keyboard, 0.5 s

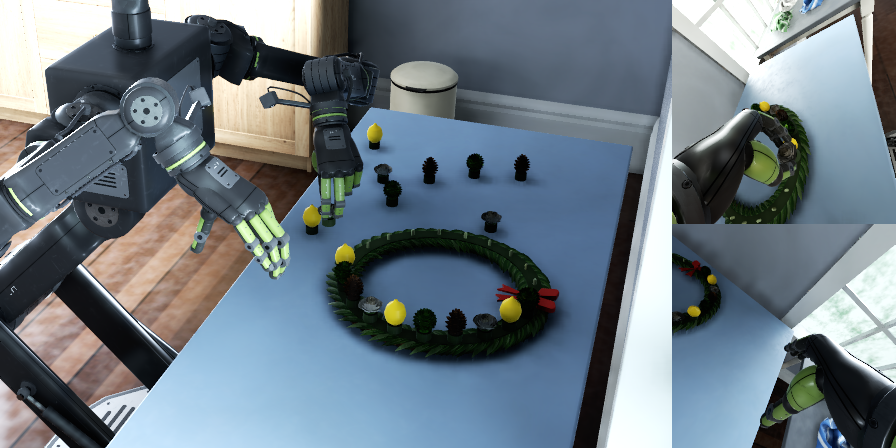R -114 699 1137, 0 100 0, 95 0 -31, 96, tips 15 -12 123, 21 106 124, 4 106 125, -13 107 122, -28 104 102. L -1 862 1562, 0 100 0, -22 0 98, 27, tips 15 -27 124, 24 -69 125, 5 -70 125, -10 -43 56, -22 -42 51. Base. Camera 1775, 1 50 87, 100 -2 0

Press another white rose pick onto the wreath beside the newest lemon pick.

L> d39 f17 w8 q26 x15
